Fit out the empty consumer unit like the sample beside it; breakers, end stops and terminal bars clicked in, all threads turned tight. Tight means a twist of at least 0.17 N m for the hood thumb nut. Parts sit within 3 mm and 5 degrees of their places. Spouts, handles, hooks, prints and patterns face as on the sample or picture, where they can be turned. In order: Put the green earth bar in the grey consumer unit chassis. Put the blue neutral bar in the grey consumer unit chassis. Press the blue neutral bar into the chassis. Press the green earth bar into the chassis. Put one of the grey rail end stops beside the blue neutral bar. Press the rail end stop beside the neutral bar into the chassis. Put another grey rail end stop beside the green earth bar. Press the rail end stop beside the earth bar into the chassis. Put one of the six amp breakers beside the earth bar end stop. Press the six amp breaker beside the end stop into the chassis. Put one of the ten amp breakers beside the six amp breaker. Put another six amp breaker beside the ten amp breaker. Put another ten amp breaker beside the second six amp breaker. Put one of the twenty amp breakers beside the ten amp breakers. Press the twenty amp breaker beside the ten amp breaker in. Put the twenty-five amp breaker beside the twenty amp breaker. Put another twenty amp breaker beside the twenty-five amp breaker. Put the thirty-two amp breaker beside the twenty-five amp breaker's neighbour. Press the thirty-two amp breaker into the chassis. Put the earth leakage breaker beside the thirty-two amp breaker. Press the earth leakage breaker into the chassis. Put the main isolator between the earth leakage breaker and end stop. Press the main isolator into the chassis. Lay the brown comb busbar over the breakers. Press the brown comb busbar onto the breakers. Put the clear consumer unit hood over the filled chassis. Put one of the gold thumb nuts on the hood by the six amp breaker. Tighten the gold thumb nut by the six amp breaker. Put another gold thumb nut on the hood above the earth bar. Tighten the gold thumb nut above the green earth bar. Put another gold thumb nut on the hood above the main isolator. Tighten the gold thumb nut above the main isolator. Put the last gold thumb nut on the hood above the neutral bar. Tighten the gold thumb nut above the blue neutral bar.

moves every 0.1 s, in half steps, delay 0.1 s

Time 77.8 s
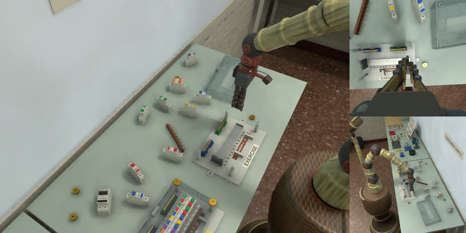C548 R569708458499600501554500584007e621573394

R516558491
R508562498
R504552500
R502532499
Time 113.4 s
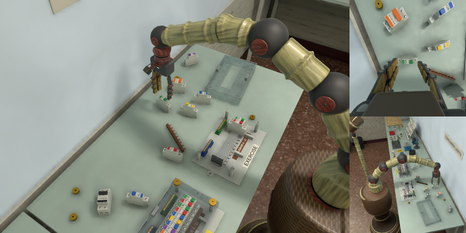C548 R490717486500600500574500433062e568611426

hold
R501508497
R501520497
R501530497
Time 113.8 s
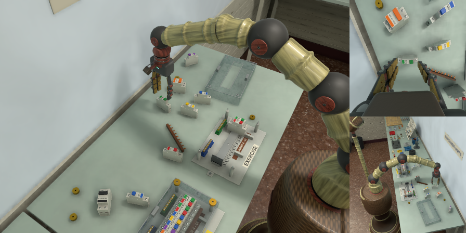C548 R489718486500600500574500433062e568611426

R501532497500500500471
R502528496
R502520496
hold
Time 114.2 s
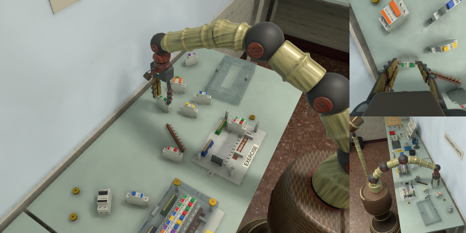C548 R489725486500600500574499433062e566615427

hold
hold
hold
hold
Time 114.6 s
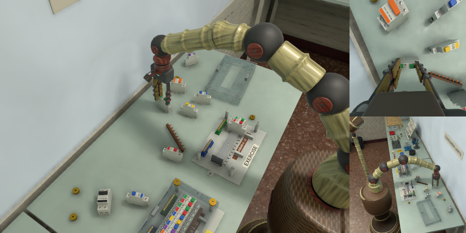C548 R489727486500600500574500433043e566615427

hold
R501478497
R501456497
R502422499
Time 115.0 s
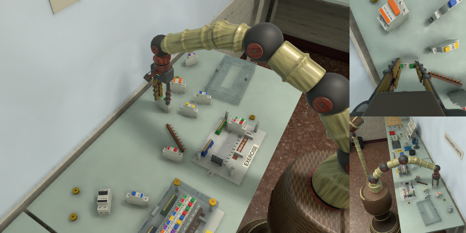C548 R489726486500600500574500433043e566615427

R507398496
R515388489
R532400479
R565436460500496500500
